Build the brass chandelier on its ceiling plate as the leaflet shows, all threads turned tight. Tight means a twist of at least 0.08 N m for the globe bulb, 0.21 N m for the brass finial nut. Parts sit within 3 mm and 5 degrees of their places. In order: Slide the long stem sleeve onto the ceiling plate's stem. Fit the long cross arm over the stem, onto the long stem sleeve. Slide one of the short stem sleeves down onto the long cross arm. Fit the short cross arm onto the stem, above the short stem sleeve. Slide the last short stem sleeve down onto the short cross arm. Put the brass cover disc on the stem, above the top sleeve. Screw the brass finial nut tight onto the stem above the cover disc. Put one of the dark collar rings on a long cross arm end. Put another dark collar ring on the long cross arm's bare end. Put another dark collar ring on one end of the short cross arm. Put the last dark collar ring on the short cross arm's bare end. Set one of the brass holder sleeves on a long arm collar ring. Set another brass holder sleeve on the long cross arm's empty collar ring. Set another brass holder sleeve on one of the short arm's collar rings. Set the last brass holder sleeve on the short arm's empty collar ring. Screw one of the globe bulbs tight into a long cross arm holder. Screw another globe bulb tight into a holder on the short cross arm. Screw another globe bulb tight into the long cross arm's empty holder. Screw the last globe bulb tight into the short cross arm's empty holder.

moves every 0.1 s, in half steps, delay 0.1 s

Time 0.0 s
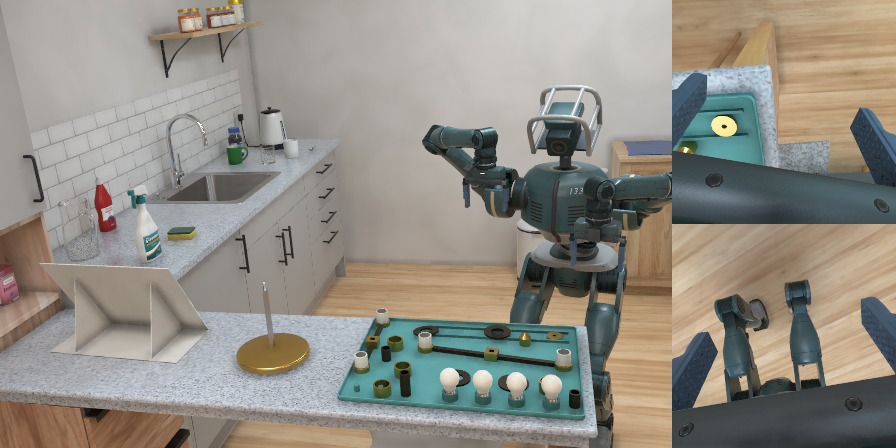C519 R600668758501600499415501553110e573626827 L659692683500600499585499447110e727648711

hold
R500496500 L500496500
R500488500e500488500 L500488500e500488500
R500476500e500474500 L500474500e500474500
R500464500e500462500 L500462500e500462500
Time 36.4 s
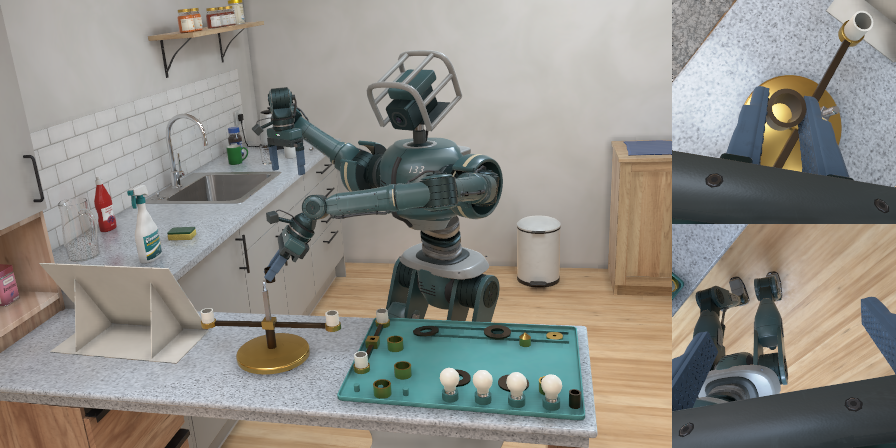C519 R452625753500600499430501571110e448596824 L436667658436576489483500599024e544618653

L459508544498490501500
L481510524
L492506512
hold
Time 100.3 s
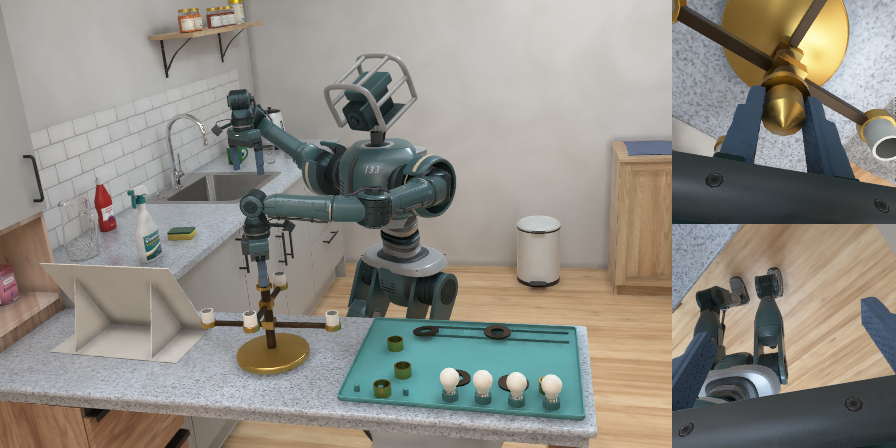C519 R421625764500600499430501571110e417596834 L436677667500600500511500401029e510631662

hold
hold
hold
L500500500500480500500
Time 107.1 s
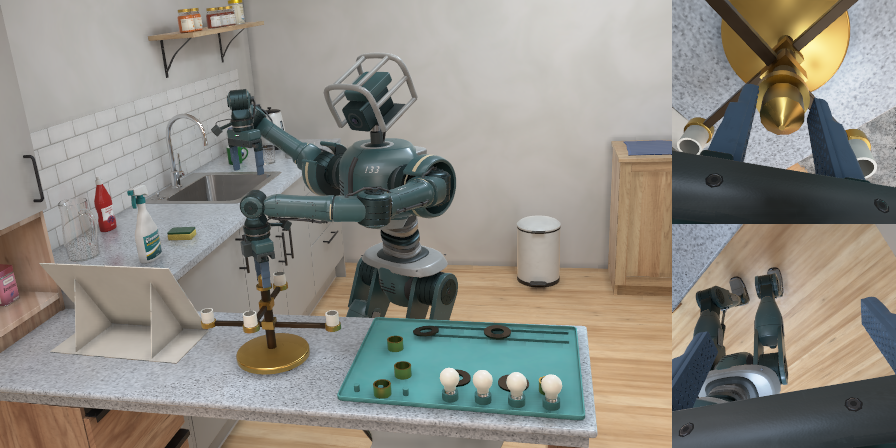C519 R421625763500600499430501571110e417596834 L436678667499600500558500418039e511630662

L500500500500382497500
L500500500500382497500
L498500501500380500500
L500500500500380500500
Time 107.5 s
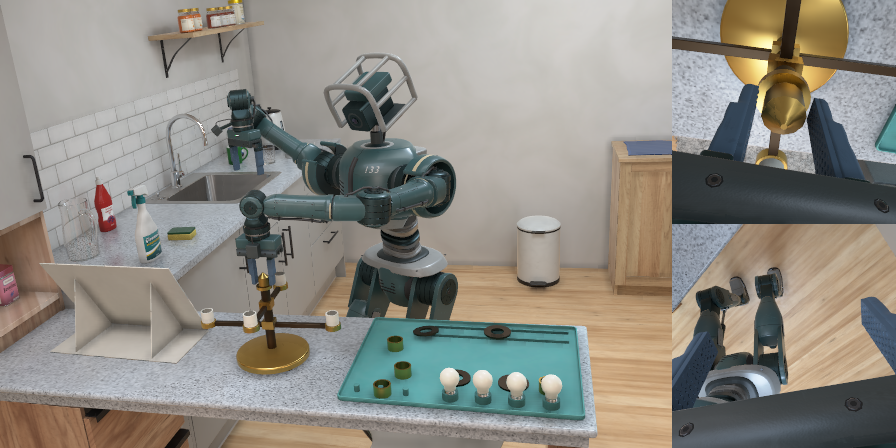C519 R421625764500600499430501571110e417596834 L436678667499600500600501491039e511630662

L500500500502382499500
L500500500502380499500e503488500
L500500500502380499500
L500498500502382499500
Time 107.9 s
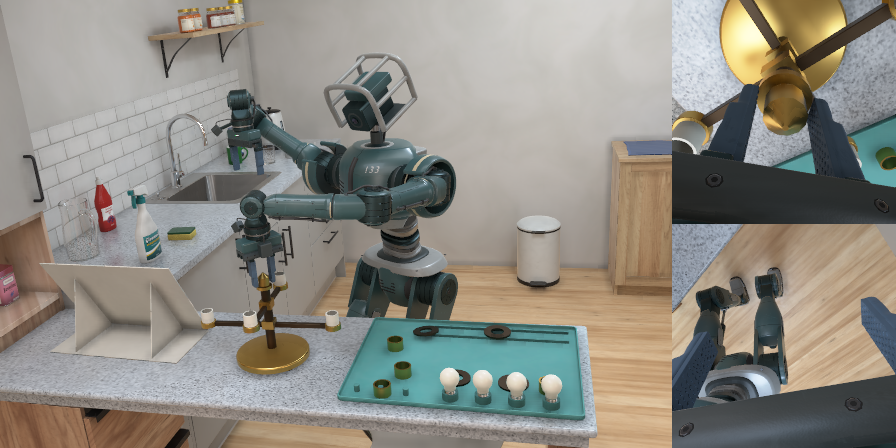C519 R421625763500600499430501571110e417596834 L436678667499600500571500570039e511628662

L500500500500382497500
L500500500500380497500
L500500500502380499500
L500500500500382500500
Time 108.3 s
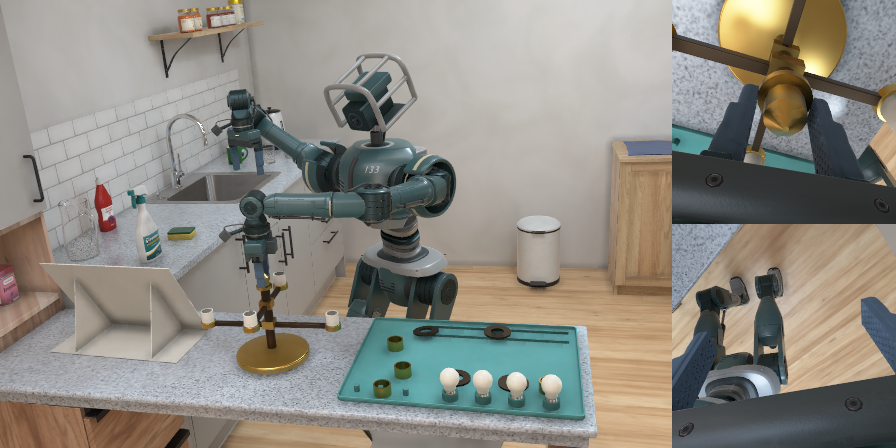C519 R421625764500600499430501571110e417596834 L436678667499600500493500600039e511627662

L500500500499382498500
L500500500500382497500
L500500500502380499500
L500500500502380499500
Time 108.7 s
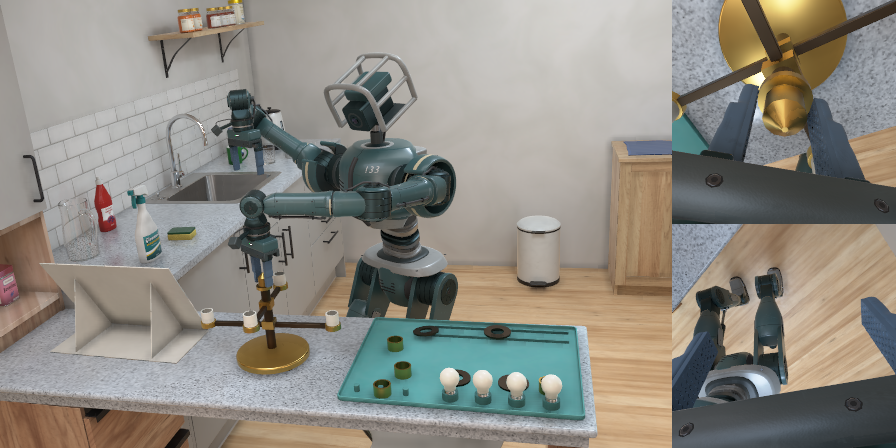C519 R421625764500600499430501571110e417596834 L436678667500600500420500560039e511627663

L500500500502380499500
L500500500502382499500
L500500500500382497500
L500500500500384497480
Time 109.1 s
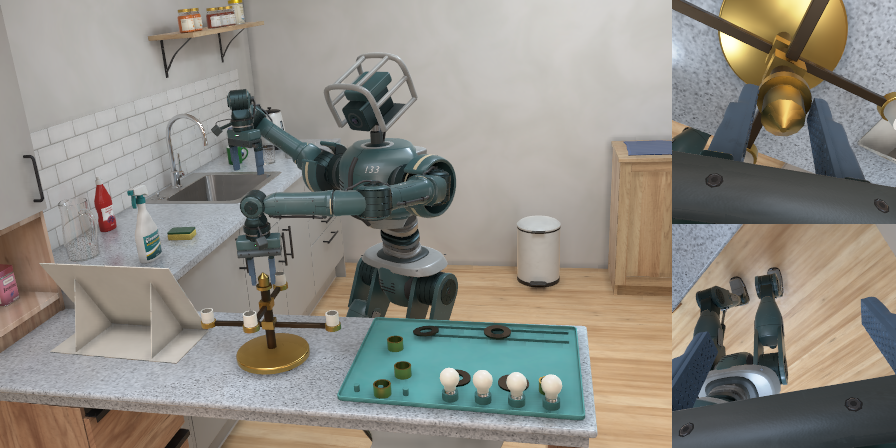C519 R421625763500600499430501571110e417596834 L436678667499600500402500478039e511626663

L500500500499420498500
L500500500500466500500
hold
L500500500500502500500
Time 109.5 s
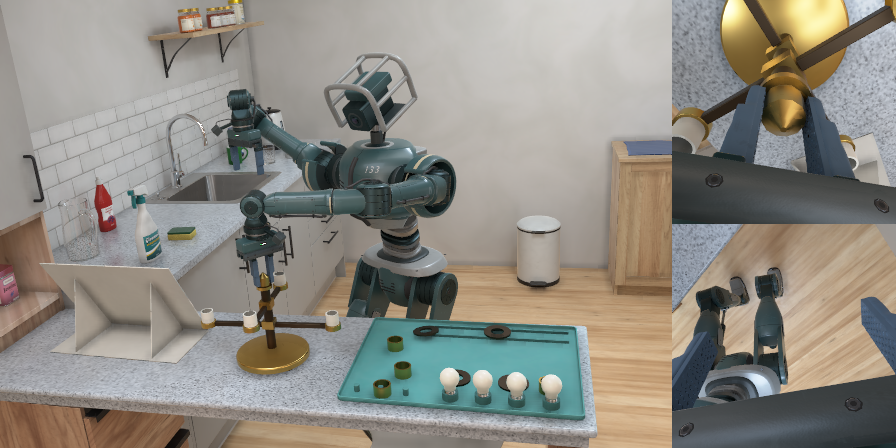C519 R421625764500600499430501571110e417596834 L436678667500600500417500445029e511625663

L500500500500538500500
L500500500500586503500
L500500500500612503500
L500500500500618503500
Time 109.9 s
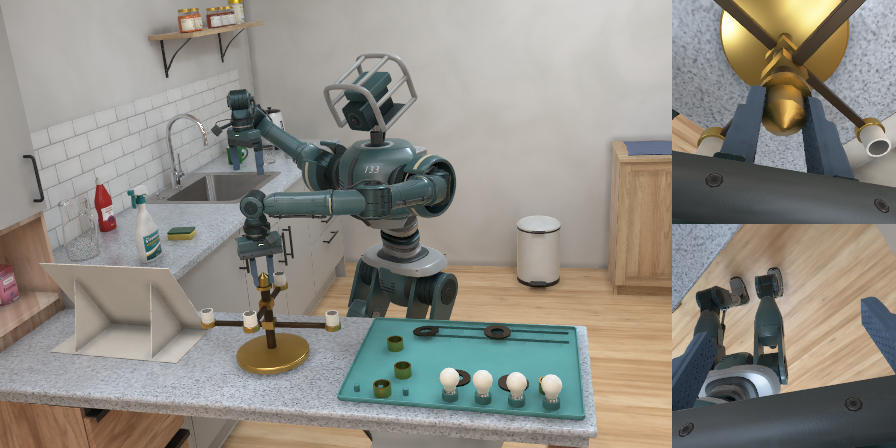C519 R420625763500600499430501571110e417596834 L436678667500600500400500492029e511626663

L500500500500620503500
L500500500500620503500
L500500500500618503500
L500500500501618504500
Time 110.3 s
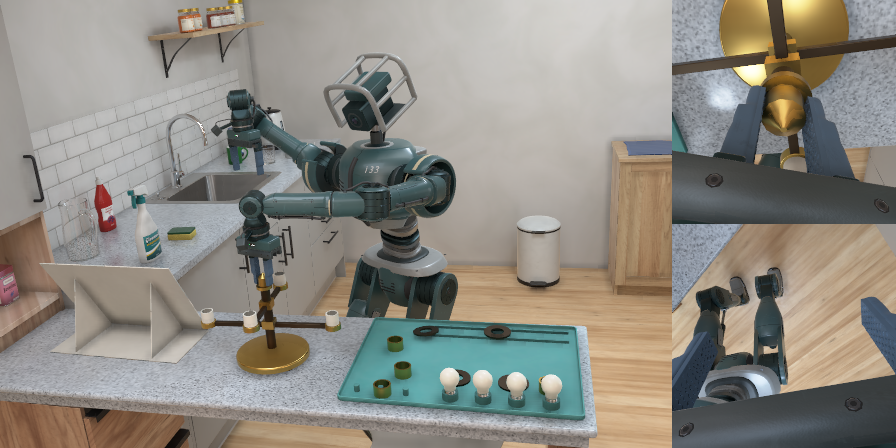C519 R420625763500600499430501571110e417596834 L436678667501600500429501570029e510627663

L500500500501620504500
L502500499501620504500
L502500499501618502500
L502500499501618502500
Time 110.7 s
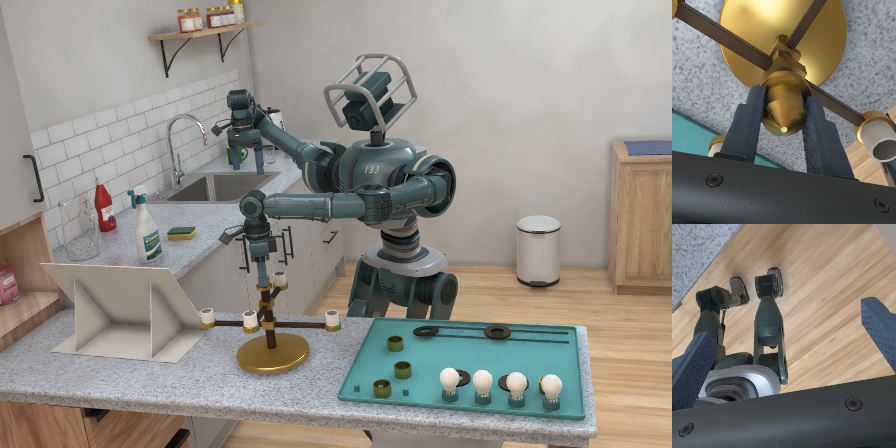C519 R420625764500600499430501571110e417596834 L436678667500600500508500600029e511628662

L502500499501620502500
L502500499500620503500
L502500499500618503500
L500500497500618503500
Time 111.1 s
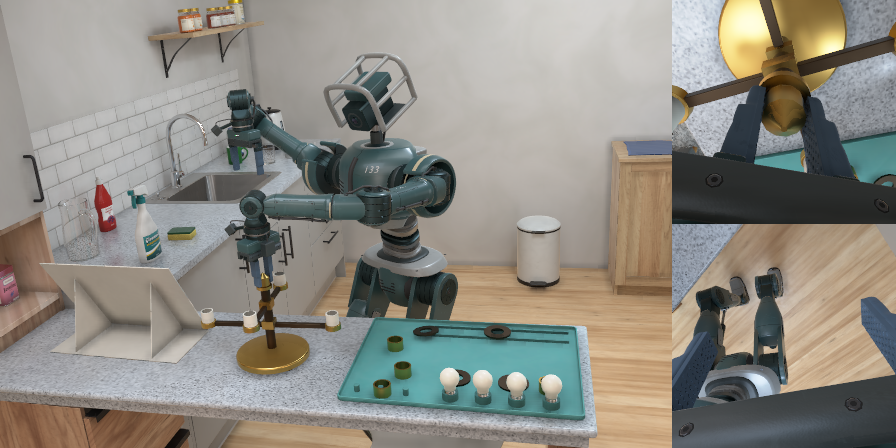C519 R420625764500600499430501571110e417596834 L436678667500600500581500559029e511629662

L500500497498620501500
L500500497500620503500
L500500497500618503500
L500500497498618504500
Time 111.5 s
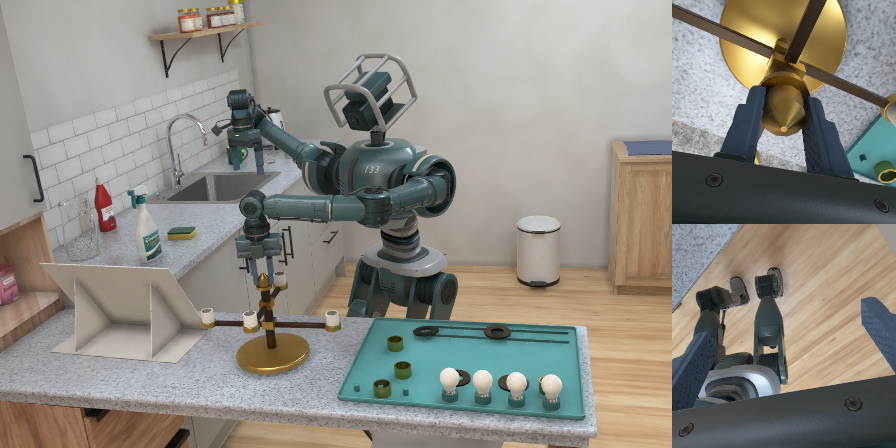C519 R421625764500600499430501571110e417596834 L436678667500600500597500477029e510630662

L500500497498620504500
L500500497500620503500
L499500498500618503500e502498499
L499500498500616503500
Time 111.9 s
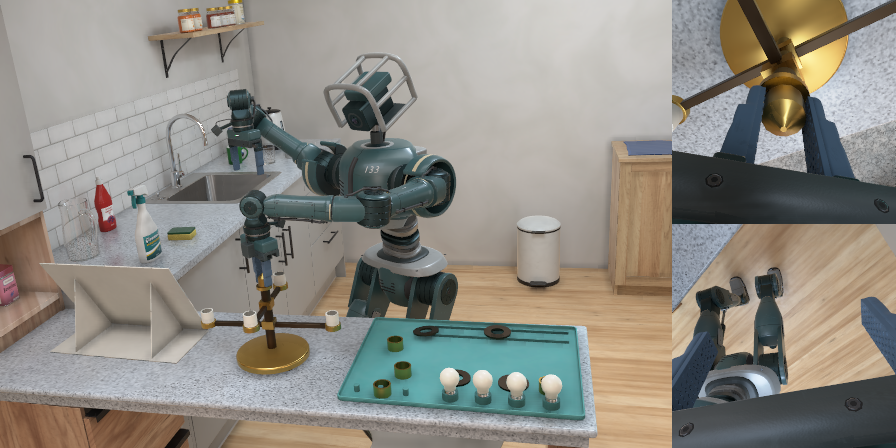C519 R421625764500600499430501571110e417596834 L436678667500600499545499411029e510630662

L499500498501580502500
L499500498501534502500
hold
hold
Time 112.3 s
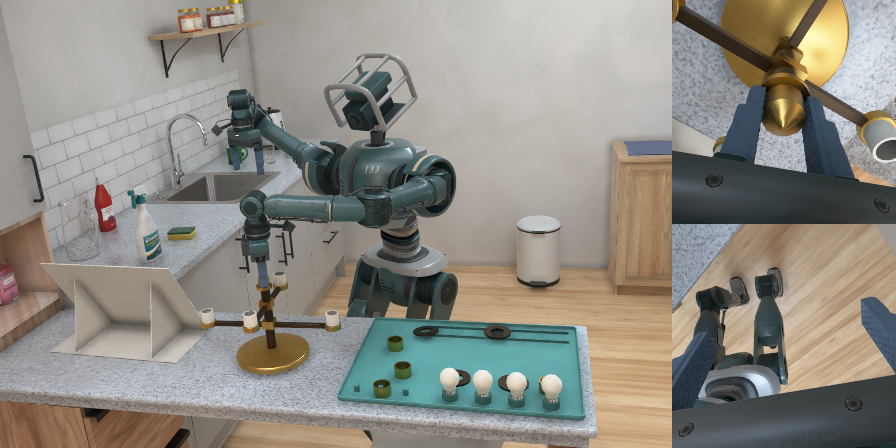C519 R421625764500600499430501571110e417596834 L436678667500600499511499401029e510630662

L499500498501500502510
hold
hold
hold
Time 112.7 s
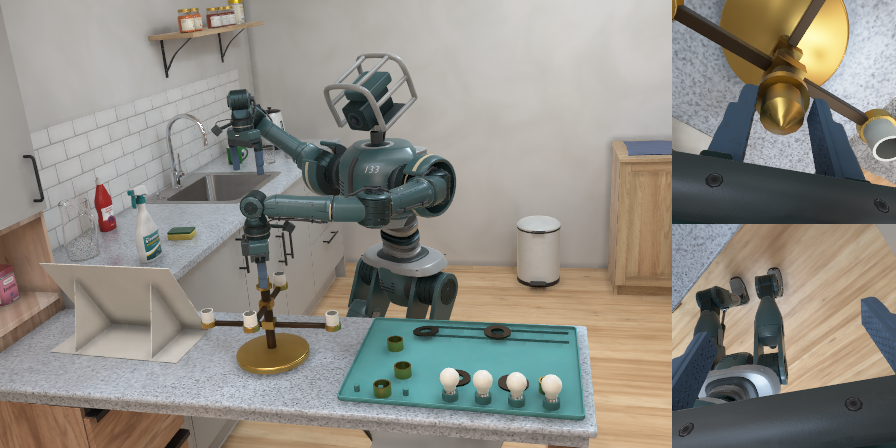C519 R421625763500600499430501571110e417596834 L436678667500600500511500401039e511631662

L500500500500482500500
L500500500502436499500
L500500500502398499500
L500500500502382499500
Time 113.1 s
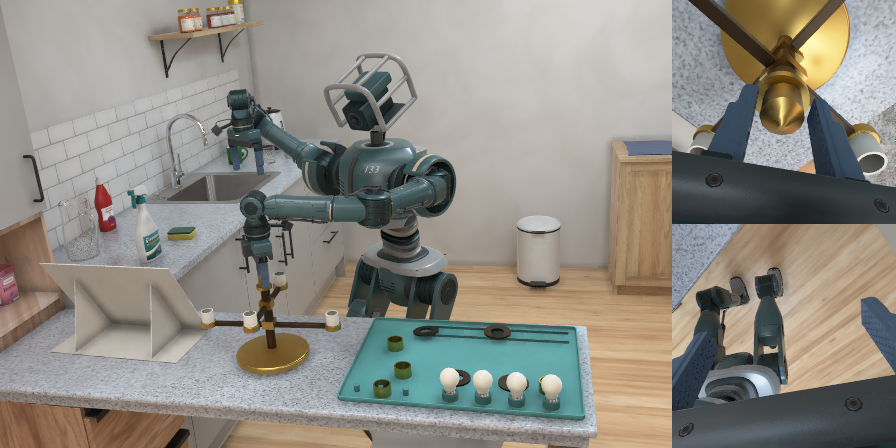C519 R421625763500600499430501571110e417596834 L436678667500600500549500413039e511630662

L500500500500380500500
L500500500500380497500
L500500500500380497500
L498500501502378499500
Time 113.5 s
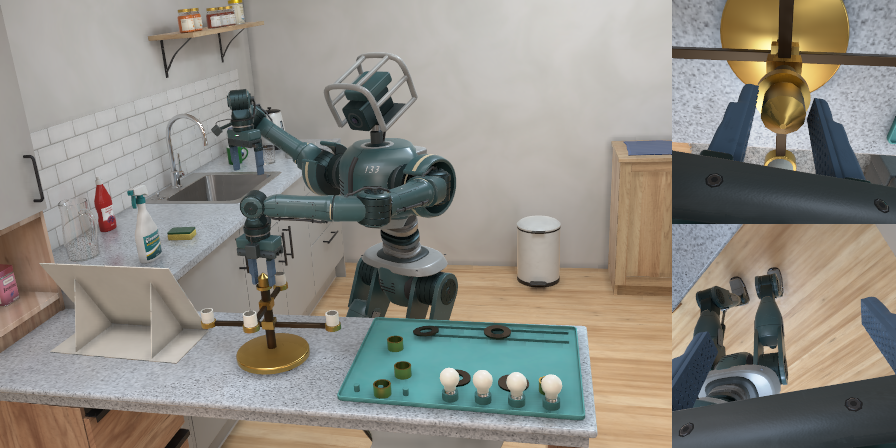C519 R421625763500600499430501571110e417596834 L436678667500600500598500481039e511630662

L500500500500378500500
L500500500500380500500
L500500500502380499500e503490500
L500500500502380499500
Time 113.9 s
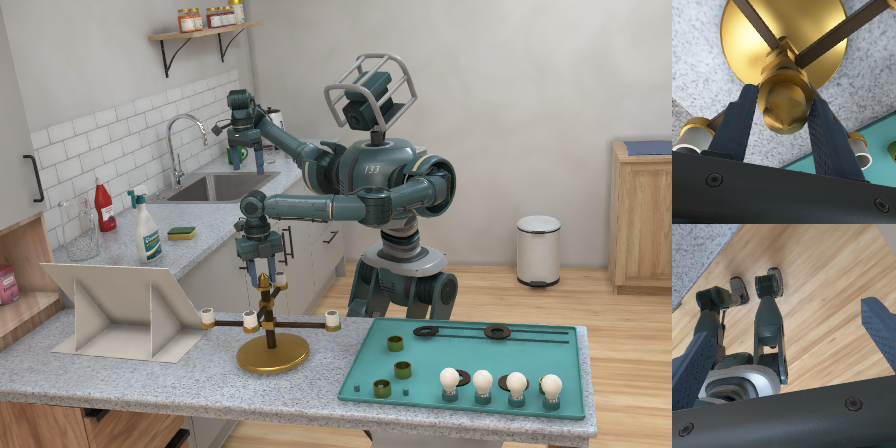C519 R421625763500600499430501571110e417596834 L436678667499600500577501564039e511629662

L500500500502380499500
L500500500500380497500
L500500500500378497500
L500500500502378499500
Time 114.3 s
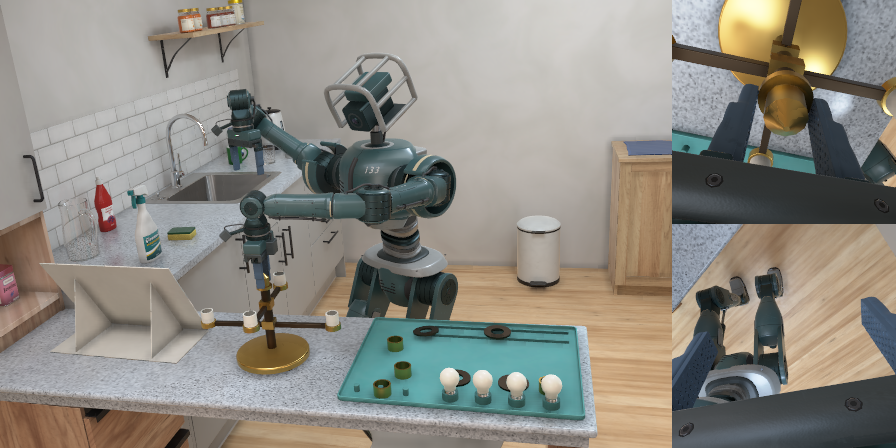C519 R421625763500600499430501571110e417596834 L436678667500600500500500600039e511628663

L500500500500380500500
L500500500500380497500
L501500502500380497500
L500500500502380499500
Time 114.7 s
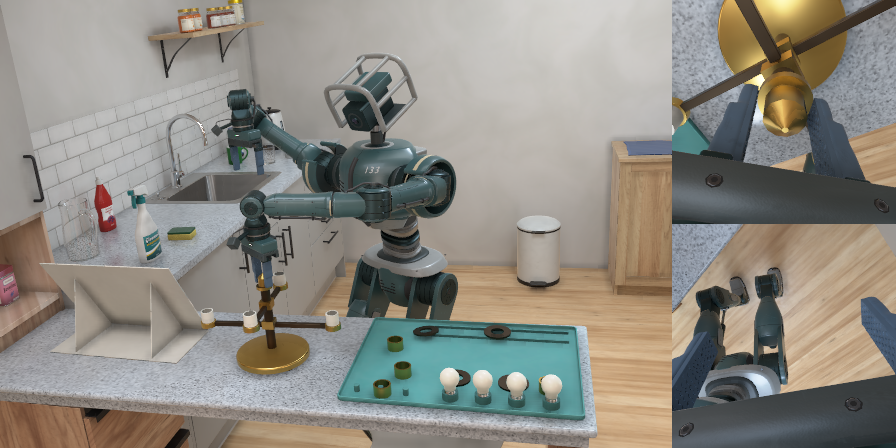C519 R421625763500600499430501571110e417596834 L436678667500600500423500564039e511627663

L500500500500380500500
L500500500500380500500
L500498500500380497500
L500500500502378499500
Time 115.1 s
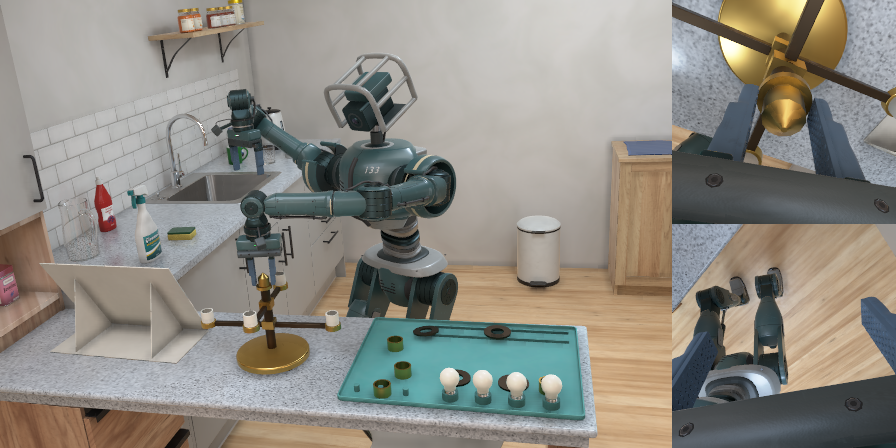C519 R421625763500600499430501571110e417596834 L436678667499600500401499483039e511626663

L500500500502378499500
L500500500502380499500
L500500500502398499480
L500500500502442499500
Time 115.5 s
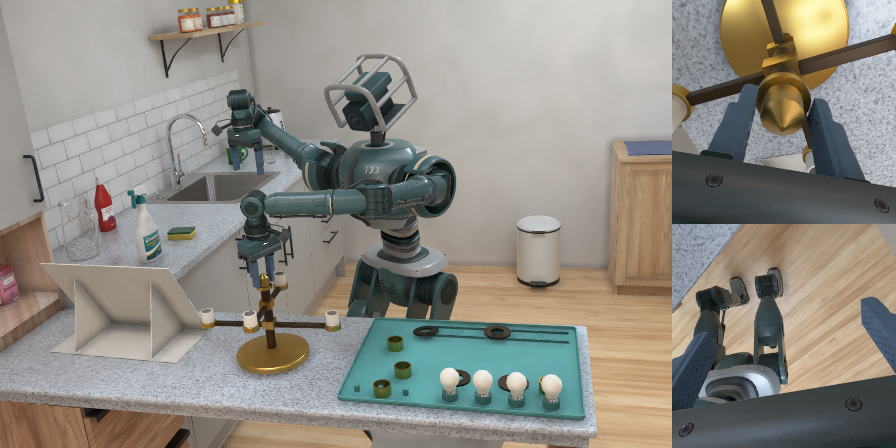C519 R421625763500600499430501571110e417596834 L436678667499600500446500416039e511625663

hold
hold
hold
hold
L499500498498518501500
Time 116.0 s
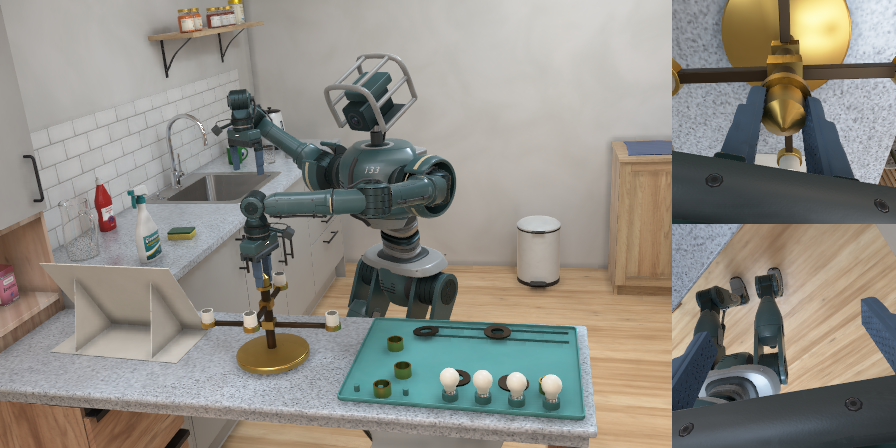C519 R421625764500600499430501571110e417596834 L436678667499600501454500411029e511625663

L499500498498564501500
L499500498498604501500
L499500498497620503500
L499500498498622504500
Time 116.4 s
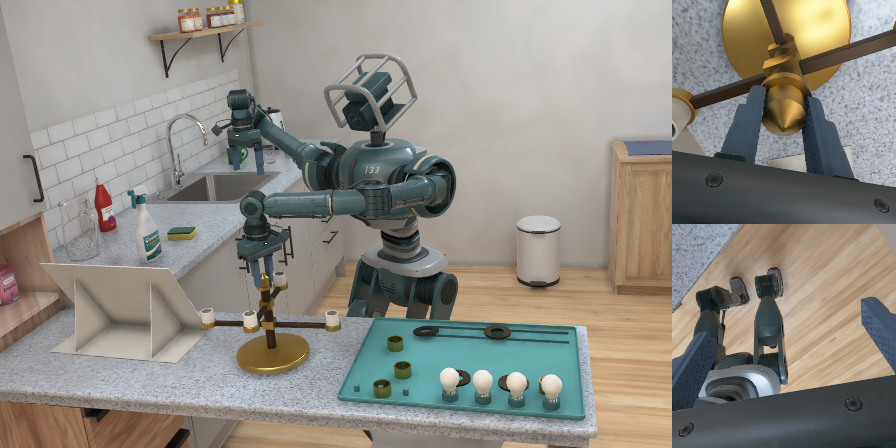C519 R421625764500600499430501571110e417596834 L436678667500600501416501446029e511626663

L499500498498624504500
L499500498498624504500
L499500498499624506500
L500500500501622504500
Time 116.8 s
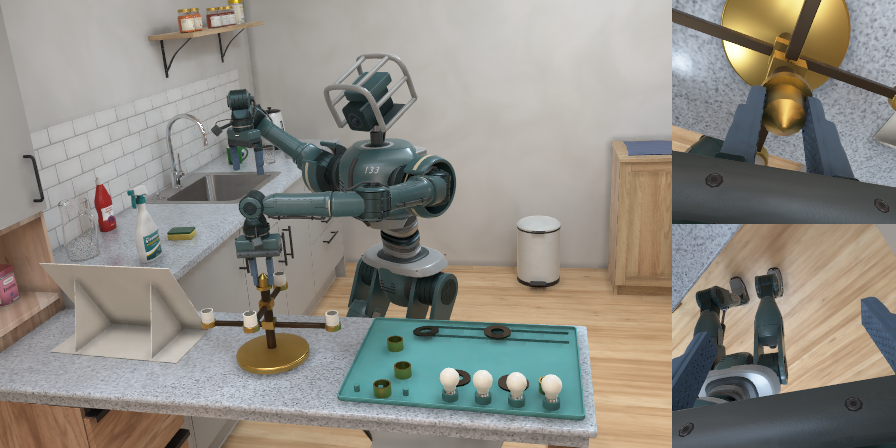C519 R421625764500600499430501571110e417596834 L436678667501600500405501532029e510627663

L500500500501622504500
L500500500501622504500
L500500500501624504500
L500500500503624503500
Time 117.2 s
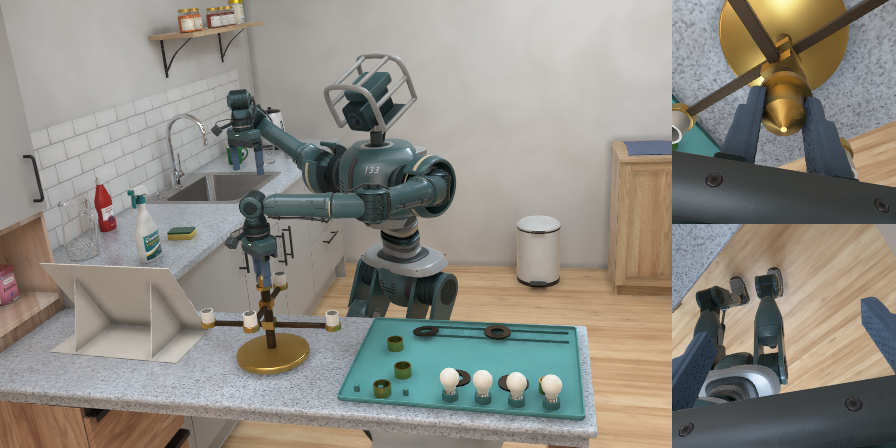C519 R420625764500600499430501571110e417596834 L436678667500600499465501594029e511628662

L502500499501624502500e503500497
L502500499501622502500
L502500499501622502500
L502500499501622502500
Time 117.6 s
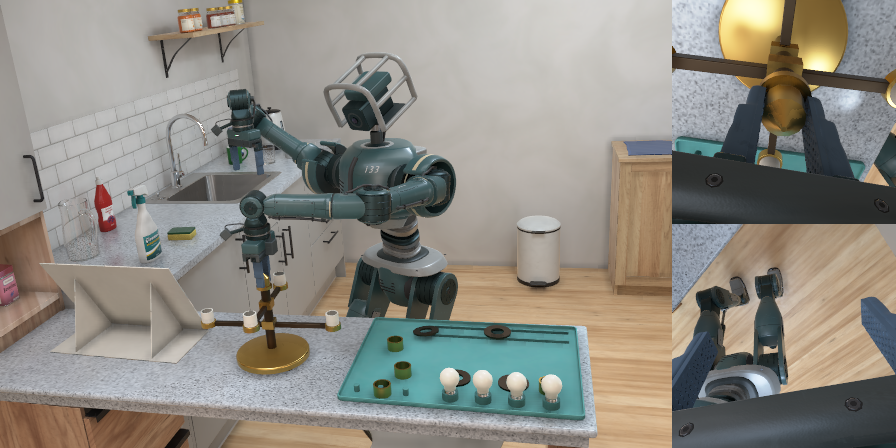C519 R420625764500600499430501571110e417595835 L436678667500600499551501586029e511629662

L500500497501622502500
L500500497500622503500
L500500497500624503500
L500500497500614503500
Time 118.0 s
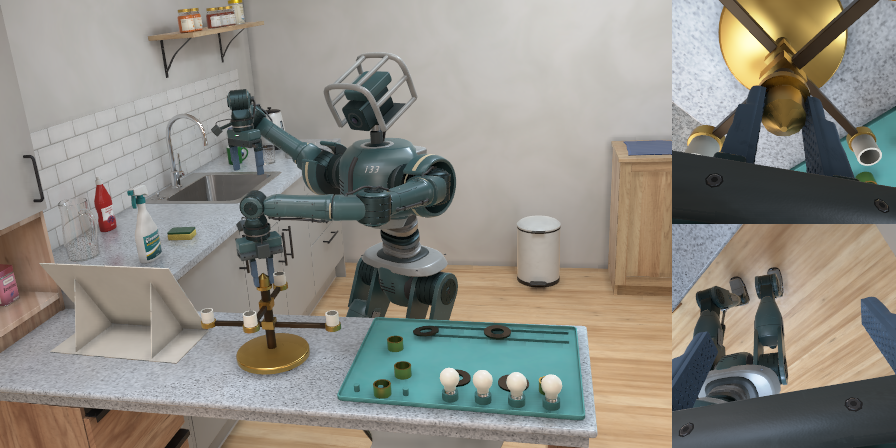C519 R420625764500600499430501571110e417596835 L436678667500600500599500515029e511630662

L500500497500588503500
L500500497500566503500
L500500497500556503500
L500500497500556503500
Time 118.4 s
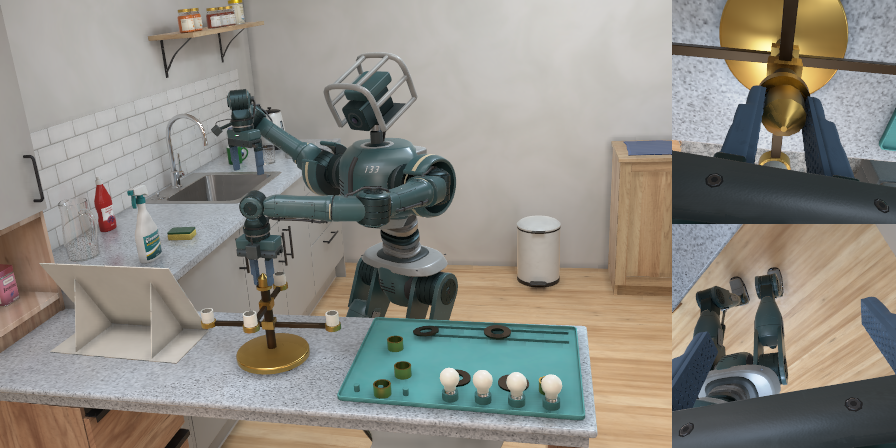C519 R421625764500600499430501571110e417595834 L436678667500600500590500457029e511630662

L500500497500556503500
L500500497498558501500
L499500498498558501500
L500500500501550502500
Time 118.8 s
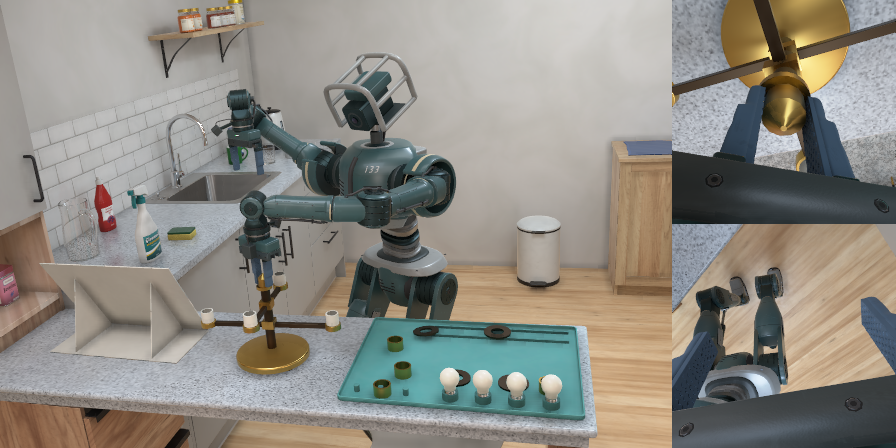C519 R421625764500600499430501571110e417595834 L436678667500600500567500426030e510631662

L503500500501528502500
L503500500
hold
hold
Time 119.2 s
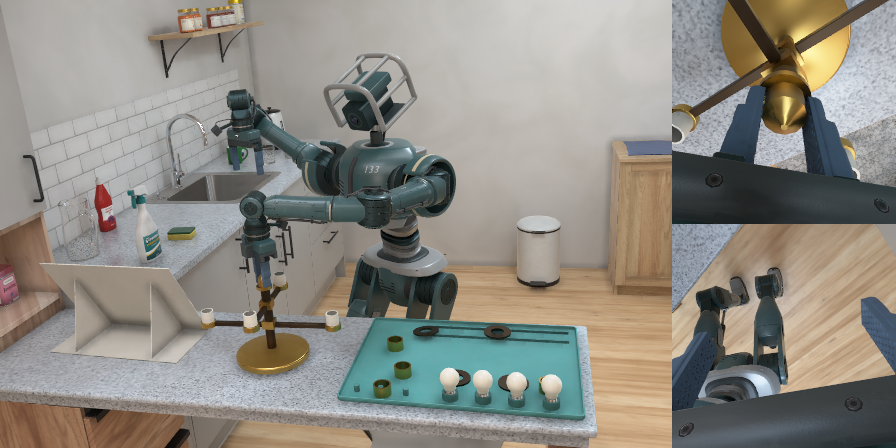C519 R420625764500600499430501571110e417595834 L436678667499600500554500416029e511631662

L503500500500502500515
hold
hold
hold
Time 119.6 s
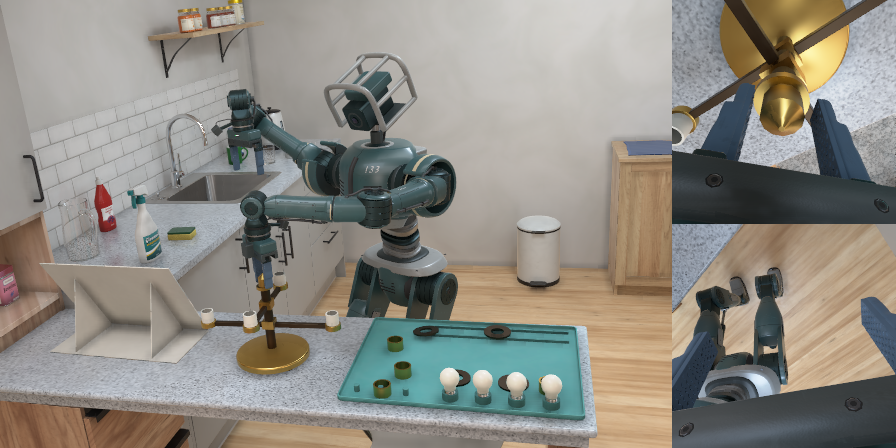C519 R421625763500600499430501571110e417595834 L436678667499600500553500415044e511631662

L498490501
L500466500
L511438501502500499500
L539420507505500496500
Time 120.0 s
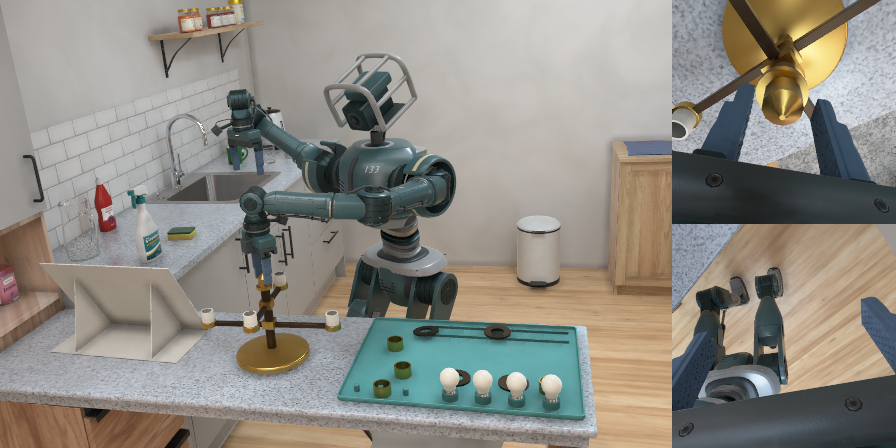C519 R421625763500600499430501571110e417595834 L437672667500600500553500415044e511627662

L573426510505500493540
L604462513505500491540e576474461
L622502516508498488540e594482457
L626534518510498484534e596502460
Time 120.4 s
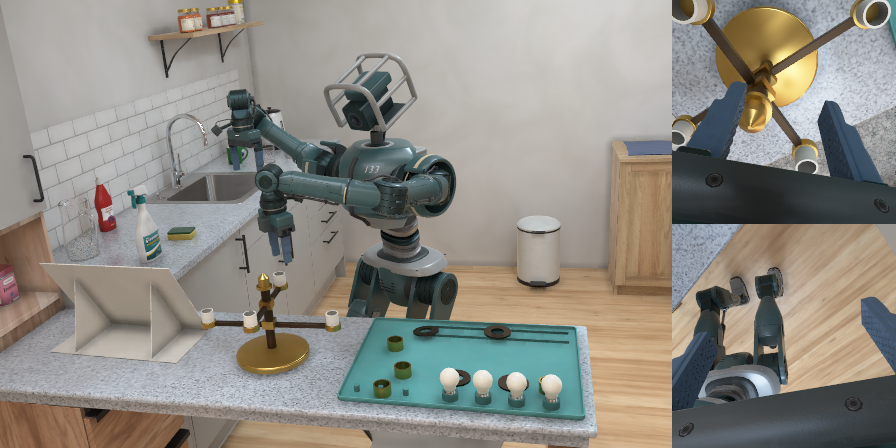C519 R421625764500600499430501571110e417596834 L456663670505600504554501416065e526622655

L623552518512498483500e590522465
L619564519512498483500
L616568518513498481500
L615572517513498481500
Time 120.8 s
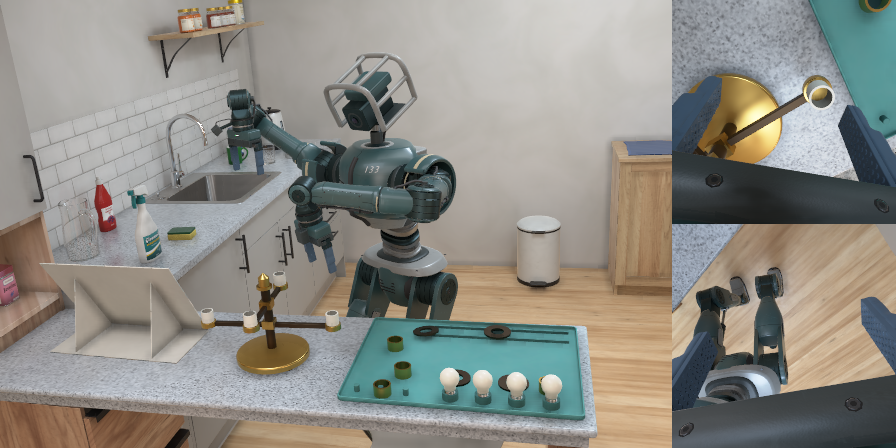C519 R421625763500600499430501571110e417596835 L481675674516598512555501416090e544628649

L612574517512498480500
L611576518512498480500
L611576518513498481500
L609576516512498483500e579530505
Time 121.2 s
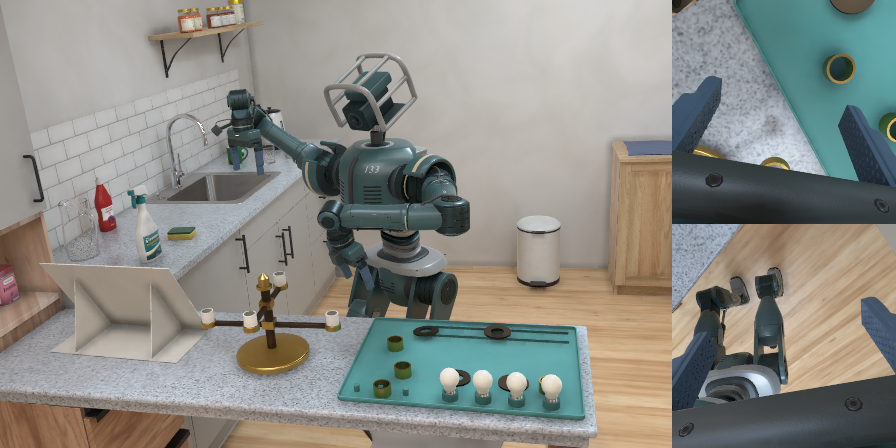C519 R421625763500600499430501571110e417596835 L504690677529594521556501417090e561636647

L609576516510498484500e574526512
L606576516509500485500e577524515
L606572516509500485500
L604568516508498488500
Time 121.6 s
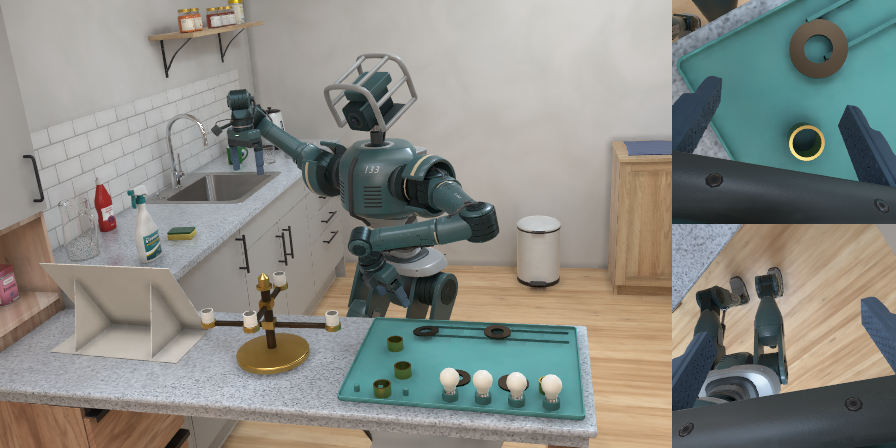C519 R421625763500600499430501571110e417596834 L527706681539588527557501418090e578642650

L591558513505498491500
L567540509503500495500
L542524504502500496500
L521512501
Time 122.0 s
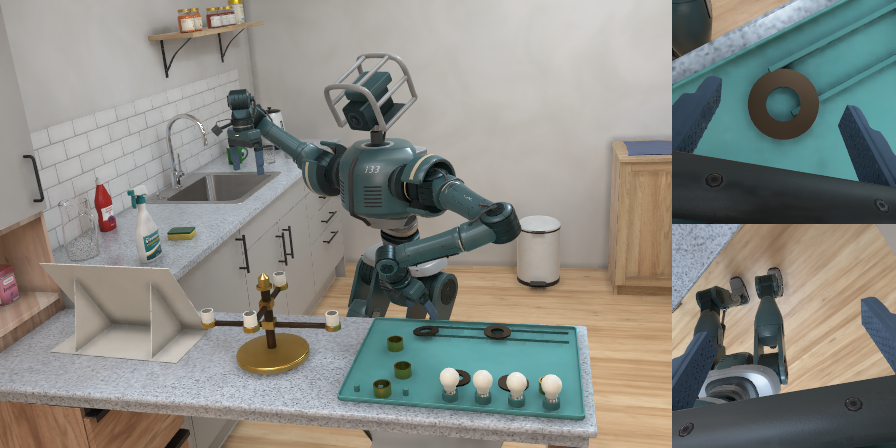C519 R421625764500600499430501571110e417596834 L542715683542585530557501418090e589644655

L508506501
hold
hold
L498520501485500491500
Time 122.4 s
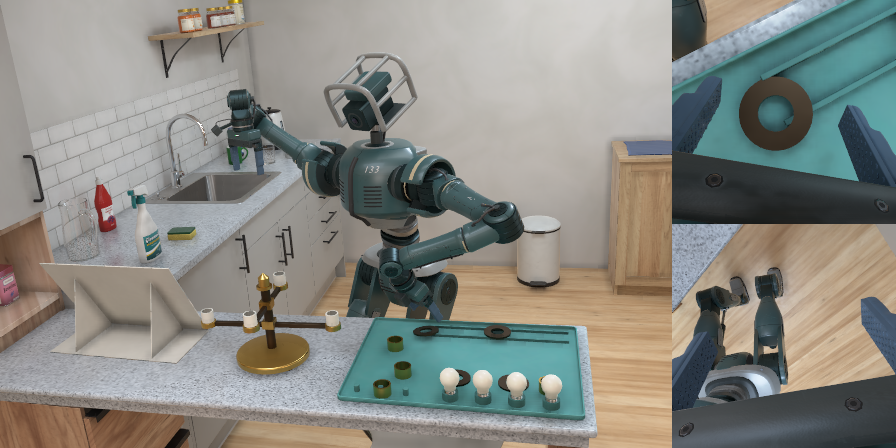C519 R421625763500600499430501571110e417596834 L543716683543585530557500418090e590644655

L498542501472502484500
L498552501477502488500
L500548500
L500534500
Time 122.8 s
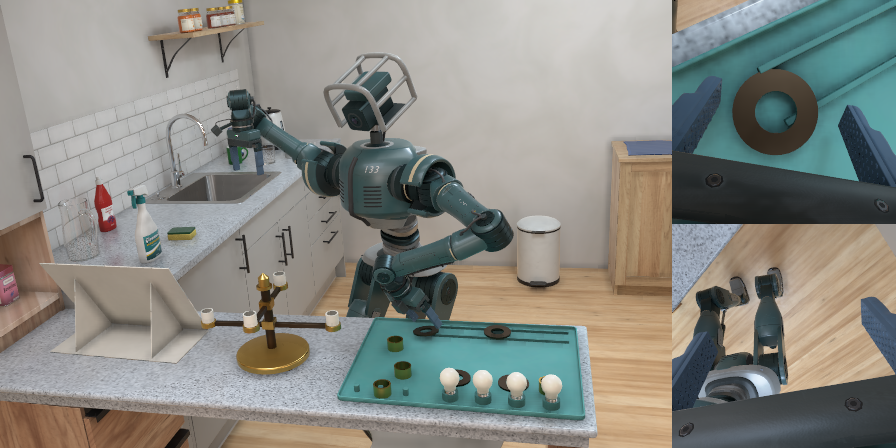C519 R420625763500600499430501571110e417596834 L543725683550585518556484419090e581648652

L500520500500500500470
hold
L500504497
hold
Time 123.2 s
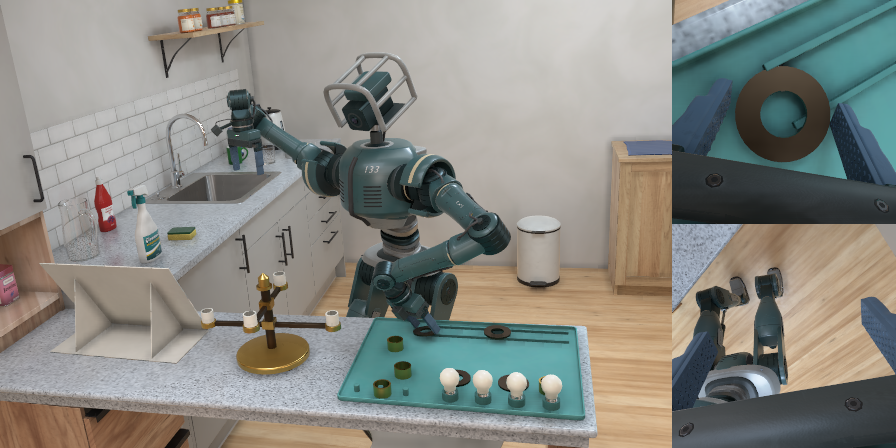C519 R420625764500600499430501571110e417596835 L543728683550585518556485419067e580650652

L502502499
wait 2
L502502499498500501493
L502502499498500501504
hold
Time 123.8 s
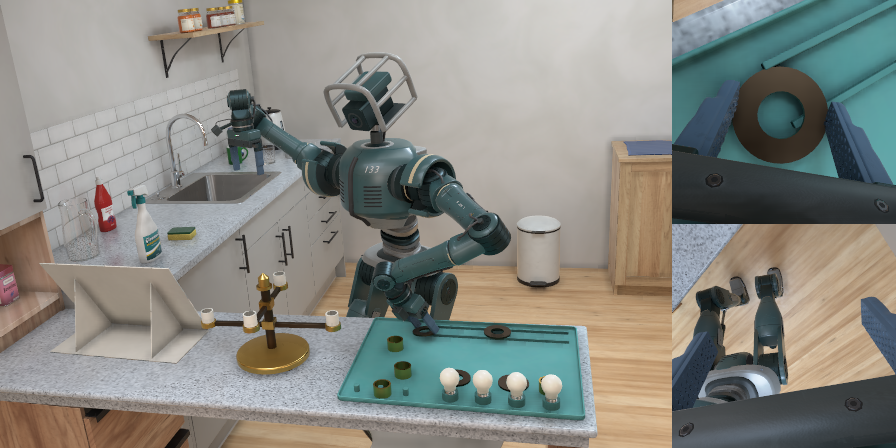C519 R421625764500600499430501571110e417596834 L543728683549585518556485419065e581649652

hold
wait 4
L500474503500498500500
L492446509500496500500
L465422526500482500500e486476493
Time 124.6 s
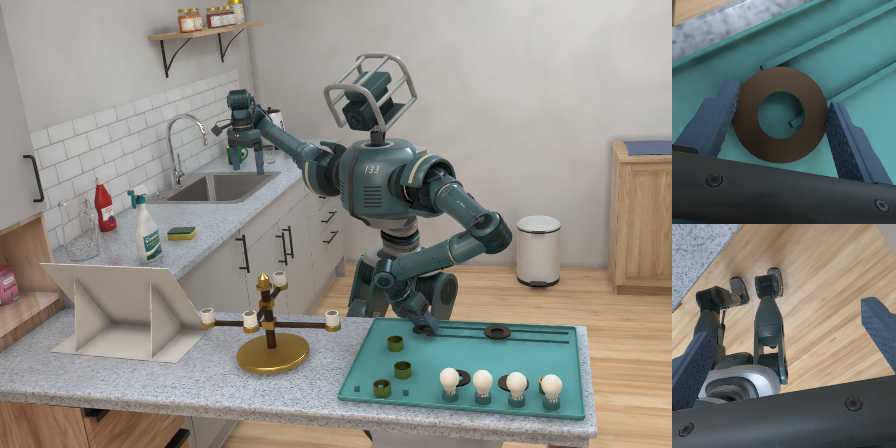C519 R421625763500600499430501571110e417596834 L542723684548585518558485420065e582648652

L433414542503468500500e462476485
L409410544503458500500
L398412537503450500500
L391414528504442502500
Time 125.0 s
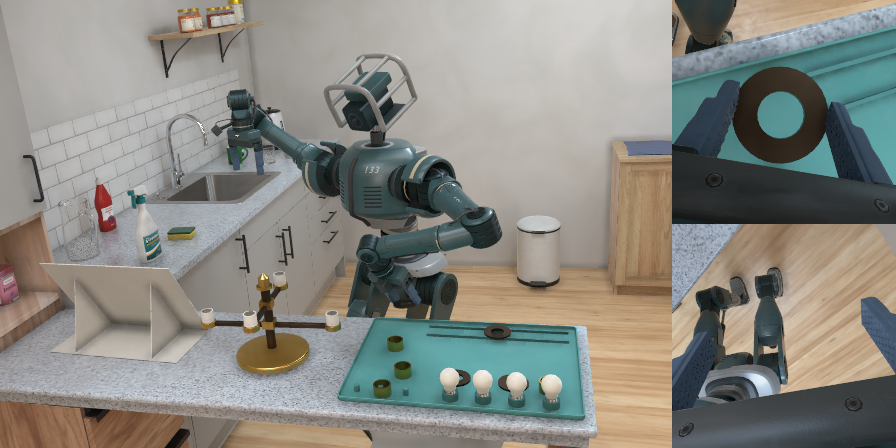C519 R420625763500600499430501571110e417596834 L525704692541586532578485439065e572643649

L385416524504438502500
L380420521503434503500e451470491
L377424518503430503500e455468496
L374428513501426504500
